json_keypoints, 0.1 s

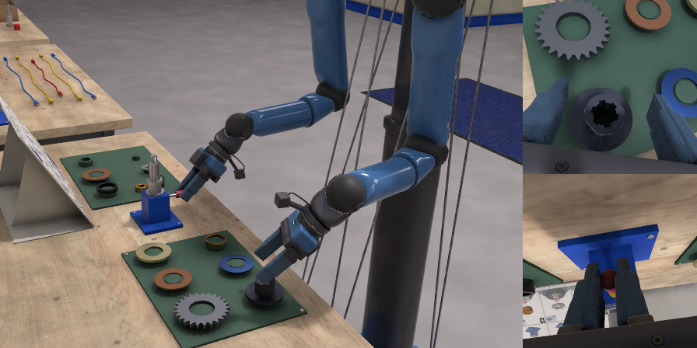R 466 -191 57, 70 -1 -71, 1 100 0, 16. L 476 236 85, 62 -32 -72, -46 -89 0, 78. Base. Camera 1062 1208 782, -46 -79 -40, -87 49 3
{"right": {"points": [381.6, -190.2, 142.4, 465.9, -209.5, 57.2, 466.3, -173.3, 57.1]}, "left": {"points": [402.2, 274.3, 171.8, 453.8, 192.6, 85.4, 498.6, 279.7, 85.3]}, "base": [0.0, 0.0, 0.000]}

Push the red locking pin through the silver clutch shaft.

{"right": {"points": [397.4, -190.7, 142.7, 481.7, -201.9, 57.4, 481.9, -181.9, 57.4]}, "left": {"points": [402.5, 274.3, 171.7, 454.0, 192.5, 85.3, 498.9, 279.6, 85.2]}, "base": [-0.1, 0.2, 0.000]}
